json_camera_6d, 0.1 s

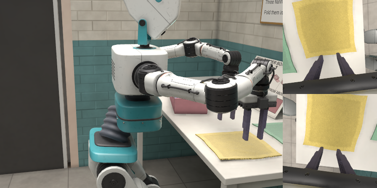R 415 157 1121, -1 96 27, 98 -4 19, 48. L 373 99 1323, -1 96 27, -98 4 -19, 49. Base. Camera 536, 1 -96 -27
{"right": {"position": [0.415, 0.157, 1.121], "rotation": [-0.198, -0.268, 0.943, 0.980, -0.044, 0.194], "gripper": 0.048}, "left": {"position": [0.373, 0.099, 1.323], "rotation": [0.199, 0.272, -0.942, -0.980, 0.041, -0.195], "gripper": 0.049}, "base": [0.000, 0.000, 0.000]}

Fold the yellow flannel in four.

{"right": {"position": [0.415, 0.156, 1.122], "rotation": [-0.196, -0.264, 0.944, 0.980, -0.045, 0.191], "gripper": 0.051}, "left": {"position": [0.372, 0.099, 1.324], "rotation": [0.198, 0.270, -0.942, -0.980, 0.042, -0.194], "gripper": 0.049}, "base": [0.000, 0.000, 0.000]}
